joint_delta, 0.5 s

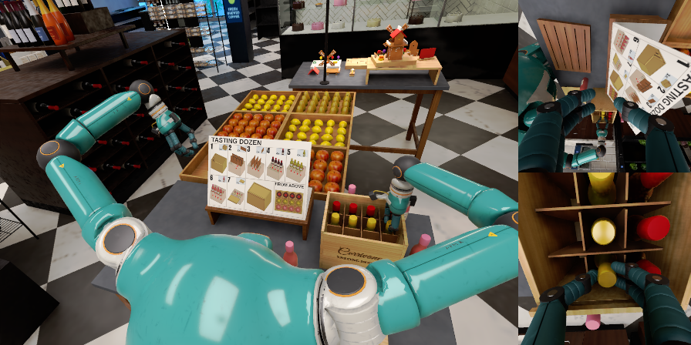R joints 83 82 -80 101 97 -77 35, 449 -361 187, 1 0 -100, 100 2 1, 16, tips 0 -16 145, 12 17 146, -12 18 146. L joints 114 91 -90 87 -42 89 23, 435 316 427, 1 -49 -87, 100 1 1, 26, tips 0 22 146, 12 -21 147, -12 -21 147. Torso joints 485. Base. Camera -211 -205 902, 73 31 -61, 31 -94 -11

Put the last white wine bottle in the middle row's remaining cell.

R500502500503499501501507t500496500i500503500m500503500 L500500500500500500500501t500500500i500500500m500500500
